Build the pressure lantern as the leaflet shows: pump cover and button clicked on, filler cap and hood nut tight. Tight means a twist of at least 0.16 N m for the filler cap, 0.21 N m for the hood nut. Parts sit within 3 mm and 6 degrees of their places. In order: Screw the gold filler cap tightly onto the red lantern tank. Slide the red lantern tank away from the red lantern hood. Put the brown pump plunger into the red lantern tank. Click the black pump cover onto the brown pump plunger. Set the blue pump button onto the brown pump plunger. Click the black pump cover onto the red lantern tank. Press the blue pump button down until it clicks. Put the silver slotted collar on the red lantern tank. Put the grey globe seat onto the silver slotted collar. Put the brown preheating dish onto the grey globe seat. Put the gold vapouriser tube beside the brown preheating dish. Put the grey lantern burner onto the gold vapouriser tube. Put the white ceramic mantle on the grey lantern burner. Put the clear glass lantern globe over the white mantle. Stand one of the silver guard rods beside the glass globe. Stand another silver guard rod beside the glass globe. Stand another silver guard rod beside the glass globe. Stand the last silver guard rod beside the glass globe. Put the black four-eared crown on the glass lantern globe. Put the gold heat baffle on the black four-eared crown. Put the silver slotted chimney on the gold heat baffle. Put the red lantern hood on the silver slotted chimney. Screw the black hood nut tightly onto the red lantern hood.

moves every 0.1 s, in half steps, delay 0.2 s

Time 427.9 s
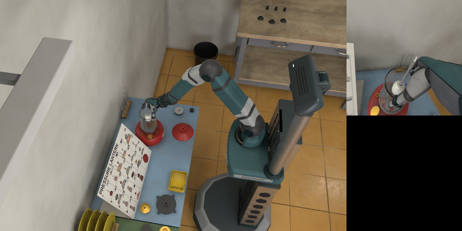C555 R460886525472594479440500580060t515496625i515597626m506545562e537763492

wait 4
Rt500510502i500491502
R500498500t501500500i500499500
R500496500t500498500i500502500
R500496500t500497499i500503499
R500488500t500497499i500503499
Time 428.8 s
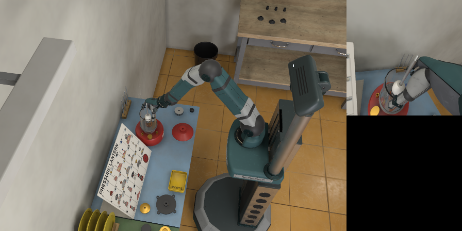C555 R460886525472594479440500580063t515494625i515599626m506545562e537764493

R502476504500502500500
R507456519500506500500i500503499
R511444541499510498500t500499500m500499502
R510450571496514497500t500499500i500505498m500499507
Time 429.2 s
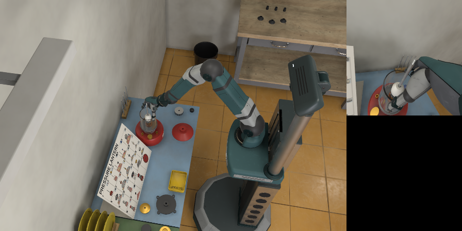C555 R461882525472594479441500580066t515491624i515598626m506545562e538762492

R502470595496518497500t500499500m500498507
R483494606497518499500i500505499m500499507
R465514606496516502500m500500506
R449526601497516504500
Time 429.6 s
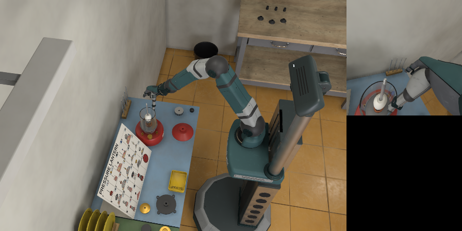C555 R462874540471593480449503586067t515490623i515599626m506543569e544759494

R439534593498514505500
R433536586498512510500
R429536582499512512500
R426536581500514513500
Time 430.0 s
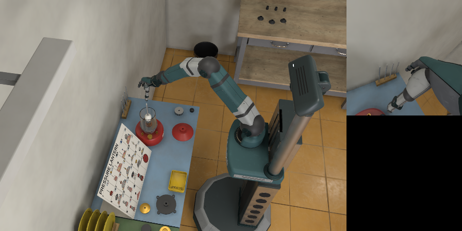C555 R450879560467592481458504591069t515490623i515604624m506543574e537771504

R426538577501512515500
R433544567501510515500
R443546552502508513500
R461540535500506509500
